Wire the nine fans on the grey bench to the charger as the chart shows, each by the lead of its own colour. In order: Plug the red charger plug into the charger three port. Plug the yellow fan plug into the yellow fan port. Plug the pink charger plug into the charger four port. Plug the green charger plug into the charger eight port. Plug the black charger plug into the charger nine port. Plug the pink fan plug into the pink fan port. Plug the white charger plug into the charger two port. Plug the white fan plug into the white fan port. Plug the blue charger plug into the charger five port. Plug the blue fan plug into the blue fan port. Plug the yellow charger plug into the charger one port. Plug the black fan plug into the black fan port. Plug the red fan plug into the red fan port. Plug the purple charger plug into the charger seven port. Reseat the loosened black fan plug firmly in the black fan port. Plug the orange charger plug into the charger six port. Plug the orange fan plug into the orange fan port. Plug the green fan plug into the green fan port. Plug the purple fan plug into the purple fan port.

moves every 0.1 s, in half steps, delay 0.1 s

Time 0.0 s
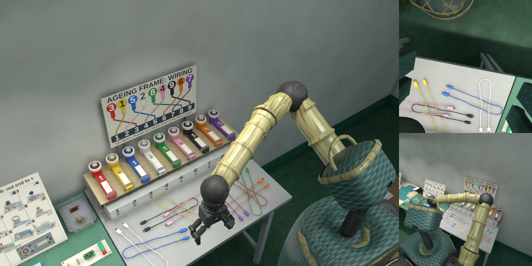C542 R520771421500600500414500448112e591696516

hold
B500500505
B500500519
R499500498 B500500537
B500500552
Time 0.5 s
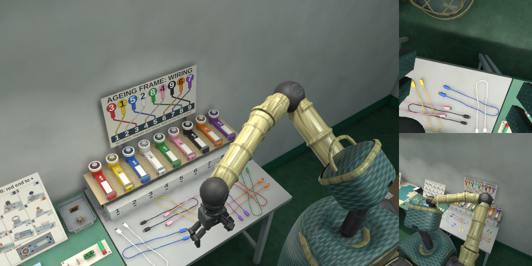C542 R520771417500600500416500445112e588696516

R497500497 B500500560
B500500562
B500500556
B500500547
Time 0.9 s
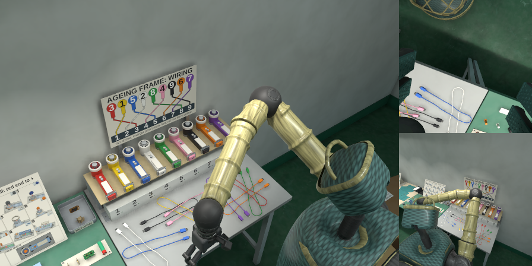C542 R515771395500600500429500430112e561696505

R500500500 B500500531
B500500513
R501500504
hold
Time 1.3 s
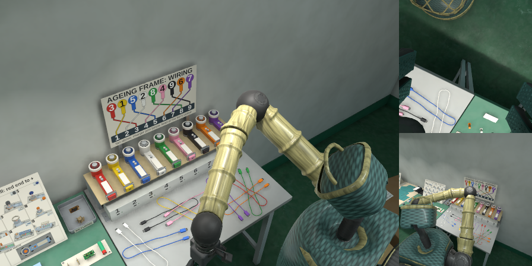C542 R515771389500600500433500426112e554696501

hold
R499500498
hold
hold
